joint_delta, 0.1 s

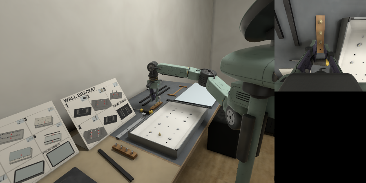R joints 25 102 -83 71 -81 100 -73, 823 122 71, 0 0 -100, -86 -51 0, 21. Torso joints 548. Base. Camera -188 630 548, 88 -33 -34, -38 -92 -9

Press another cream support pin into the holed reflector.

R501500500503499499502500
